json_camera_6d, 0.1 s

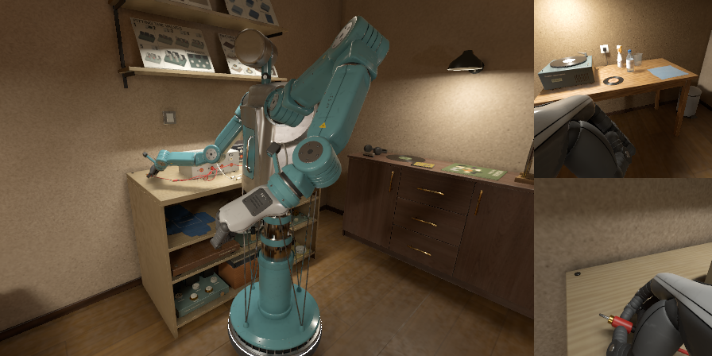R -672 -5 1517, -68 70 23, 4 -28 96, 1, tips 18 35 106, 18 57 108, 6 45 63. L -82 112 494, -44 65 62, 68 -21 70, 0, tips 21 -44 80, 18 -48 125, 6 -44 75. Base. Camera 1276, 1 -96 -29
{"right": {"position": [-0.672, -0.005, 1.517], "rotation": [-0.733, -0.660, -0.166, 0.039, -0.284, 0.958], "gripper": 0.001, "thumb": [0.018, 0.035, 0.106], "index": [0.018, 0.057, 0.108], "middle": [0.006, 0.045, 0.063]}, "left": {"position": [-0.082, 0.112, 0.494], "rotation": [-0.587, -0.728, 0.354, 0.682, -0.208, 0.701], "gripper": 0.000, "thumb": [0.021, -0.044, 0.080], "index": [0.018, -0.048, 0.125], "middle": [0.006, -0.044, 0.075]}, "base": [0.000, 0.000, 0.000]}

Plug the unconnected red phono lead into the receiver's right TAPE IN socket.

{"right": {"position": [-0.670, -0.024, 1.511], "rotation": [-0.733, -0.659, -0.166, 0.039, -0.285, 0.958], "gripper": 0.000, "thumb": [0.018, 0.041, 0.102], "index": [0.020, 0.050, 0.104], "middle": [0.006, 0.045, 0.062]}, "left": {"position": [-0.082, 0.112, 0.494], "rotation": [-0.587, -0.728, 0.354, 0.682, -0.208, 0.701], "gripper": 0.000, "thumb": [0.021, -0.044, 0.080], "index": [0.017, -0.048, 0.124], "middle": [0.006, -0.044, 0.075]}, "base": [0.000, 0.000, 0.000]}
